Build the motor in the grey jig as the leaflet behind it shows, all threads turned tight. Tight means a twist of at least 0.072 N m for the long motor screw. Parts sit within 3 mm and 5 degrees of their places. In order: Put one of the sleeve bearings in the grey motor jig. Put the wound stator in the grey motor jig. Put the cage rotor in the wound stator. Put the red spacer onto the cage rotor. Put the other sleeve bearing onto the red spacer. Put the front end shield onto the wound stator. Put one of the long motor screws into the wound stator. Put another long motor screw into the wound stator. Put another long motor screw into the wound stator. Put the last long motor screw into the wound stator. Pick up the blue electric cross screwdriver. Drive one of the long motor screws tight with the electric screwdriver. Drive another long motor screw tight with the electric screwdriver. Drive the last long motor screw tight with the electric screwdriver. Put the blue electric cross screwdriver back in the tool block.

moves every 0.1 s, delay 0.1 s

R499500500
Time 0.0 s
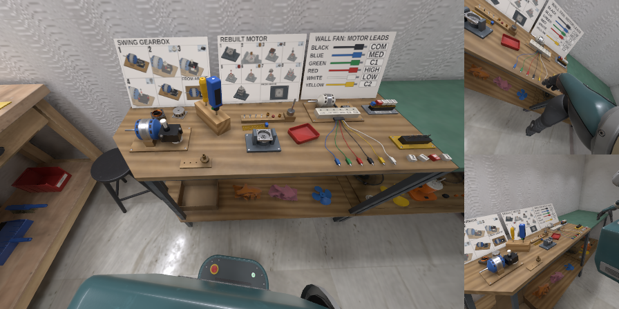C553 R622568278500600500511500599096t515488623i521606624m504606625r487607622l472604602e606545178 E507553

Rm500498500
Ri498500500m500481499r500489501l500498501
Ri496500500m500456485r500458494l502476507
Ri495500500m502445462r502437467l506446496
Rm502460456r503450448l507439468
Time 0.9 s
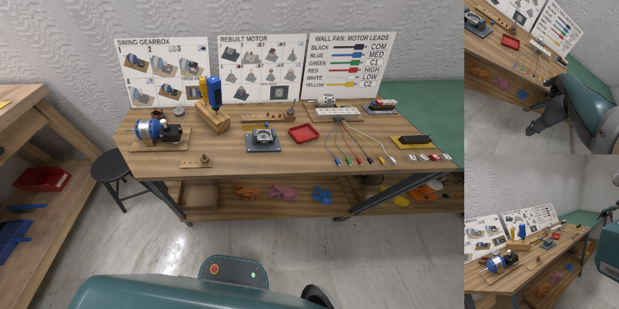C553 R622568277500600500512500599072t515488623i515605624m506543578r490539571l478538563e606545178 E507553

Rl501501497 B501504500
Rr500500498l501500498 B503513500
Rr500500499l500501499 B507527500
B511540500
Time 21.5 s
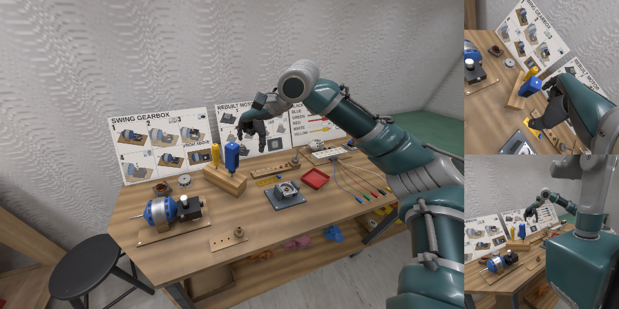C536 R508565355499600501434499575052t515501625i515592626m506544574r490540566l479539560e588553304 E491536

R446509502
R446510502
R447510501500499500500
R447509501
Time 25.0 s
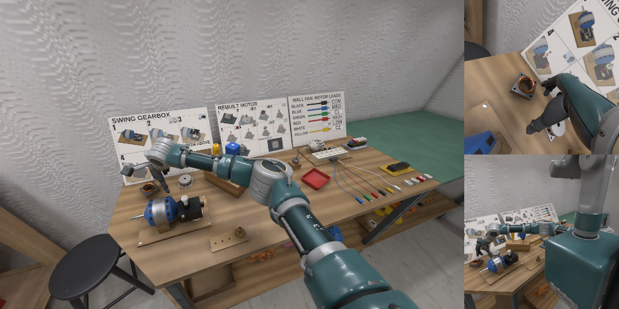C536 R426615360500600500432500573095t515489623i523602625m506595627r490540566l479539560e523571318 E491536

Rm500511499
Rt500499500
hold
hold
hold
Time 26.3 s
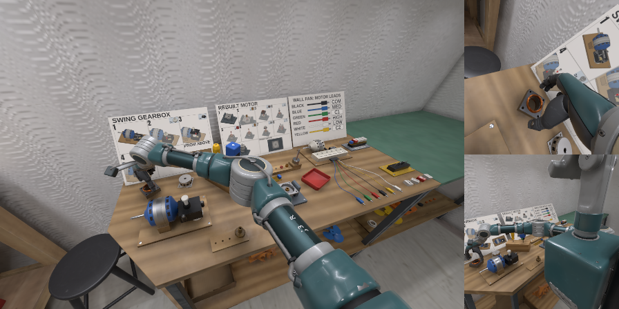C536 R413615359501600500423501564077t515500625i523591625m506593625r490540566l479539559e509567314 E491536

Rt500504500i500499500m500498500r500500499l500500499
Rt500499499i500501500m501500500r500500501l500500501
Rt500501500i500499500m500499500
Rt500499500i500501500m500501500r500500501
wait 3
R501506499
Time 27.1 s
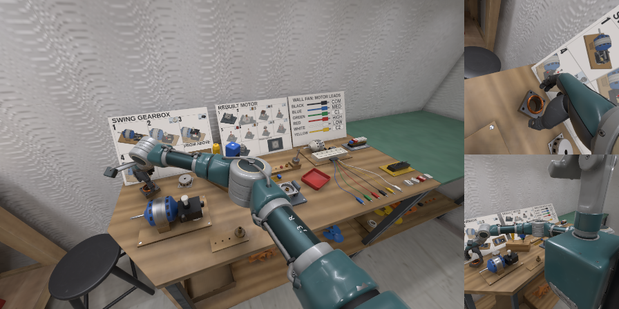C536 R412615359500600500423500564076t515501625i524592625m506593625r490540566l478539560e509567314 E491536

R500512500
R500516500
R500515499
R500513499
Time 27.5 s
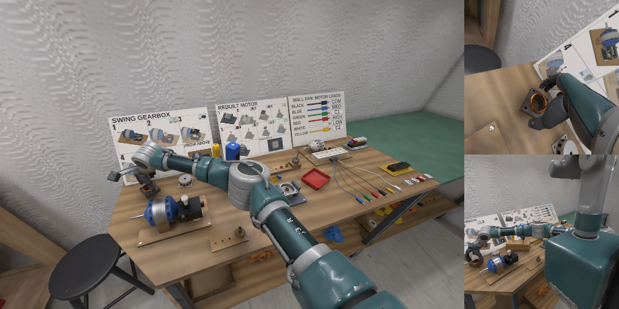C536 R413621359500600500423500564076t515501625i524592625m506593625r490540566l478539560e509570314 E491536

R500509499
R501505498
hold
R500500499
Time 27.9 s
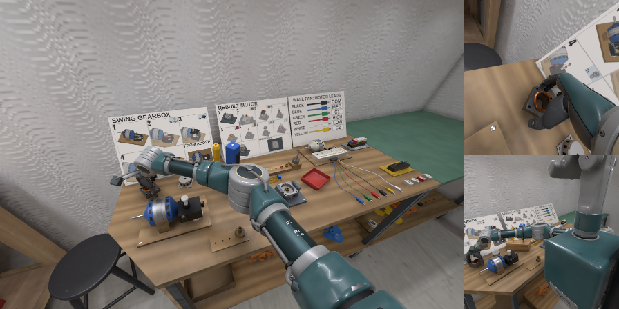C536 R413623359500600500423500564076t515501625i524592625m506593625r490540566l478539560e509572314 E491536

hold
hold
Rt500501500i500498500m500497500
Rt500504500i500495500m500495500
Rm500495500
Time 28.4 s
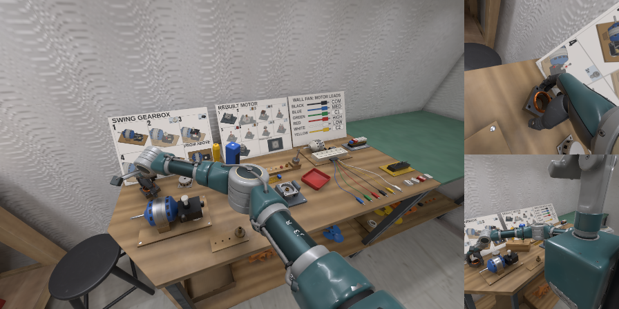C536 R412624359500600500423500564074t515502625i524591625m506591625r490540566l478539560e508572314 E491536

Rt500503500i500495500m500495500
Rt500503500i500495500m500495500
Rt500503500i500495500m500495500
Rt500503500i500495500m500495500
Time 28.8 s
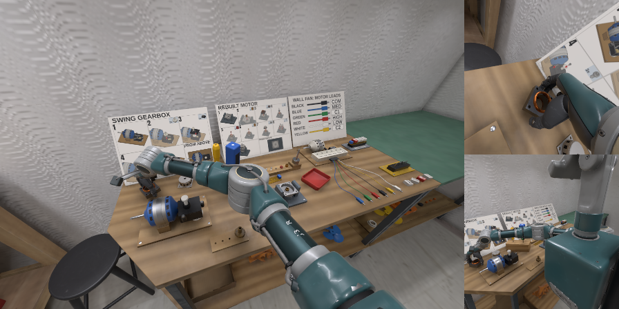C536 R412624359500600500423500564063t515506625i524584625m506584625r490540566l478539560e508572314 E491536

Rt500503500i500495500m500495500
Rt500504500i500501500m501500500
Rt500499500i500501500m500501500
Rt501513499i499493499m500493498r500500499l501500499
Rt502529496i499484498m499485497r500500497l501500497
Rt503540490i499479496m499480494
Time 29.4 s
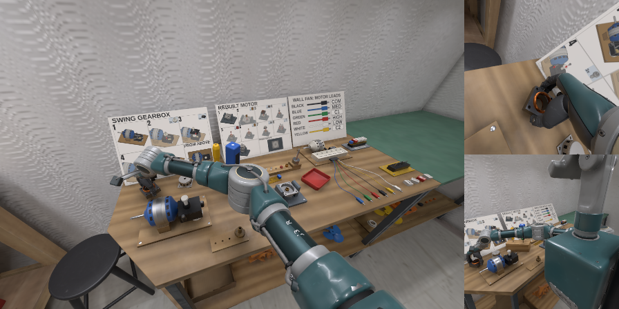C536 R412624359500600500423500564054t515511625i524580625m506580625r490540564l479539558e508572314 E491536

Rm499481495r500500497l501500497
Rt503541489i498478496m500479494r500500497l501500497
hold
Rr500500497l500500498
R500498499l500500498
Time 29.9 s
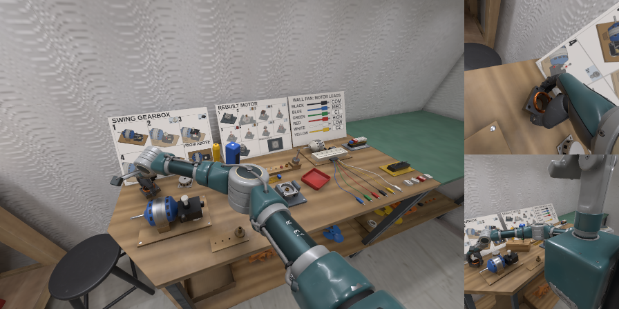C536 R412624359500600500423500564054t515511625i524580625m507580625r490540561l479539555e508572314 E491536

R501492499r500501497
R501483499
R502472499500501501500r500501498l500501499
R504464498500502501500e505482504
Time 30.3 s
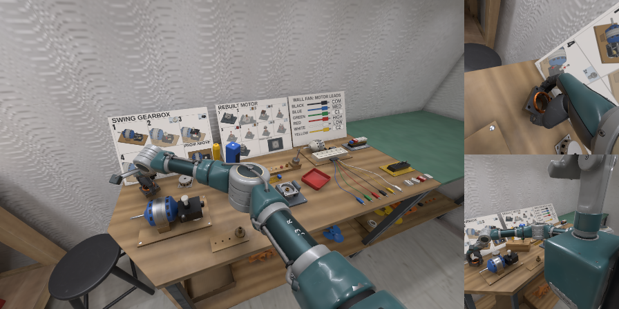C536 R413619359500600500424500564054t515511625i524580625m507580625r490541558l479539553e509569314 E491536

R509457498500503500500e509476505
R514452499500504500500r499501499l500501499e511473506
R522450499500504500500
R530452498500504500500e528470507
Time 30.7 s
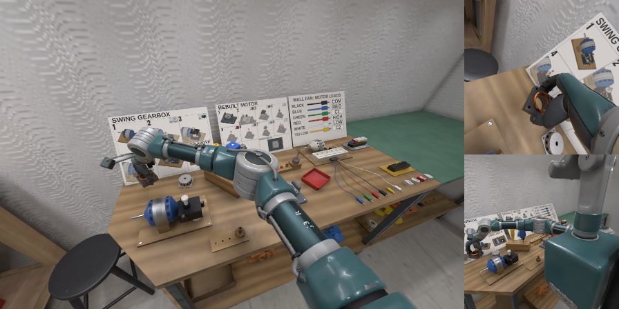C536 R419599359500600500427500569054t515511625i524580625m507580625r490542557l478541551e516558317 E491536

R537456498500505500500r500501499l500501499
R542460498500505499500
R546465497499504499500
R549469497499504500500
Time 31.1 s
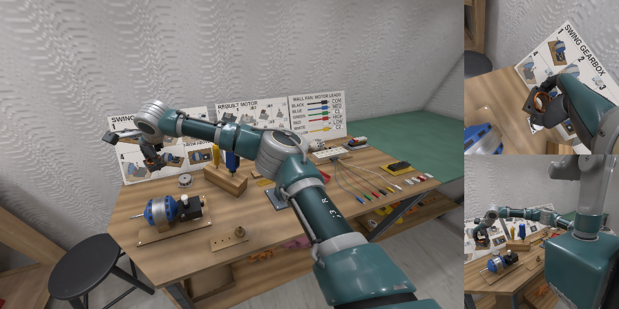C536 R433583358500600500432500573054t515511625i524580625m507580625r490543556l478542551e532548319 E491536

R551473497500504500500e544489500
R552477497500504500500e546490497
R553480497499505500500e547493494
R554482498499505499500e544496492
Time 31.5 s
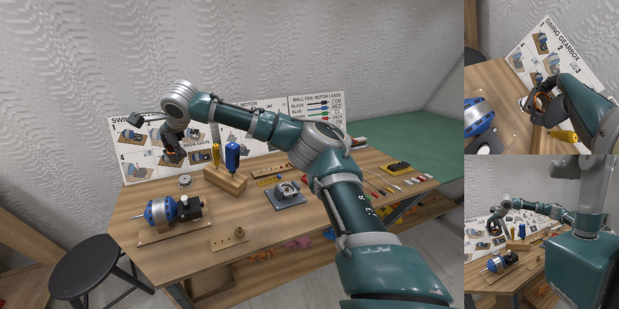C536 R455574357499600500436499577054t515511625i524580625m507580625r490543556l478542551e552545318 E491536

R554483498500504499500e545498489
R554483497500504499500e543498487
R554483497499504499500e543498484
R553482497499504500500e541498482
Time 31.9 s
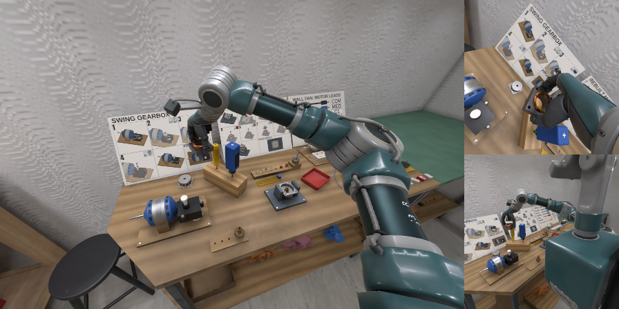C536 R479567356500600500442500581054t515511625i524580625m507580625r490543556l478542551e571543312 E491536

R554483497500505500500e540500480
R554483497500505499500e537500479
R554484496499504499500e536502477
R554485496500504499500e534504476
